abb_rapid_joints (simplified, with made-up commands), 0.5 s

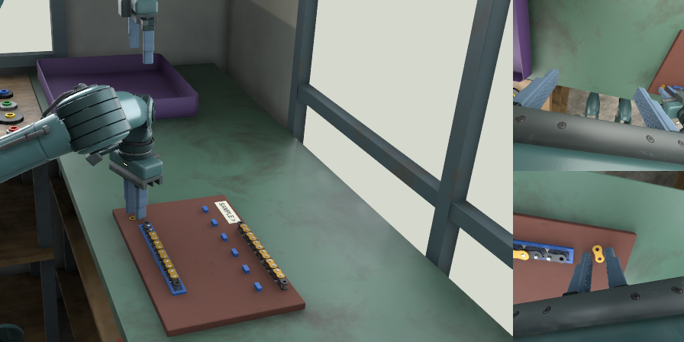R joints 122 24 -120 105 -64 70 46, 422 -84 33, 0 0 -100, -38 93 1, 20. L joints 140 23 -127 64 -45 100 -150, 507 202 267, 0 0 -100, 0 -100 0, 110. Torso joints 265. Base. Camera 127 -1281 727, 38 82 -44, 92 -39 7
T_ROB_R: MoveAbsJ [122.5,24.5,-120.0,105.0,-63.5,69.5,45.6], v10, fine, tool0;
T_ROB_R: g_MoveTo 20.1;
T_ROB_L: MoveAbsJ [140.2,22.9,-127.0,63.8,-44.7,100.3,-150.2], v10, fine, tool0;
T_ROB_L: g_MoveTo 110.0;
Set_torso [265.2];
Set_base [0.0,0.0,0.0];

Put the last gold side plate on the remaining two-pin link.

T_ROB_R: MoveAbsJ [122.7,23.8,-121.6,105.2,-63.4,67.8,45.4], v20, fine, tool0;
T_ROB_L: MoveAbsJ [140.2,22.8,-127.0,63.7,-44.7,100.4,-150.2], v10, fine, tool0;
Set_base [-0.1,0.0,0.0];
